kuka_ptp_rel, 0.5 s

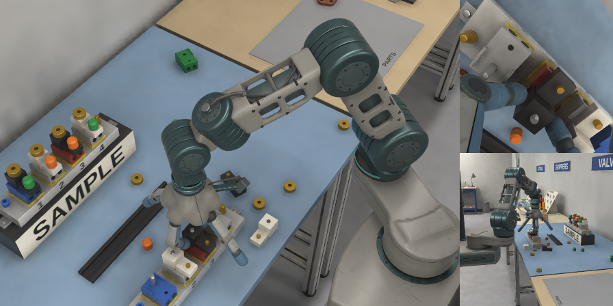R joints 33 -87 23 99 0 58 -36, 435 227 85, 0 0 -100, 1 100 0, 34, tips 0 -26 157, 117 0 144, 0 27 158, -115 0 145. Torso joints 576. Base. Camera -19 742 1149, 37 -52 -77, -82 -57 0

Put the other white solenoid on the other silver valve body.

PTP_REL {A1 3.27, A2 -2.82, A3 -9.52, A4 5.31, A5 0.06, A6 4.16, A7 16.49}
GRIP(40.4)
SET_thumb({thumb_x 0.0, thumb_y -2.9, thumb_z -0.2})
SET_index({index_x 2.2, index_y 0.0, index_z -1.9})
SET_middle({middle_x 0.0, middle_y 3.5, middle_z 0.1})
SET_ring({ring_x -3.3, ring_y 0.0, ring_z -2.8})
